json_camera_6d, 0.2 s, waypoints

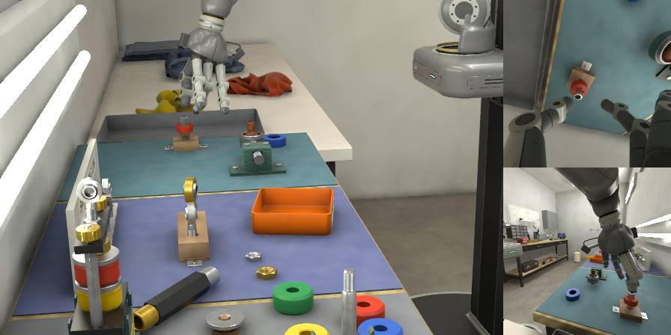R -142 -155 1983, -25 96 13, 44 23 -87, 49, tips 0 -37 176, 30 122 159, 0 35 178, -30 121 160. Camera 1399, -3 -96 -29
{"arm": {"position": [-0.142, -0.155, 1.983], "rotation": [0.864, 0.166, 0.476, 0.436, 0.229, -0.871], "gripper": 0.049, "thumb": [0.000, -0.037, 0.176], "index": [0.030, 0.122, 0.159], "middle": [0.000, 0.035, 0.178], "ring": [-0.030, 0.121, 0.160]}}

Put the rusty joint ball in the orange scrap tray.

{"arm": {"position": [-0.100, -0.151, 1.955], "rotation": [0.803, 0.127, 0.583, 0.556, 0.196, -0.808], "gripper": 0.050, "thumb": [0.000, -0.037, 0.176], "index": [0.030, 0.125, 0.157], "middle": [0.000, 0.036, 0.178], "ring": [-0.030, 0.126, 0.156]}}
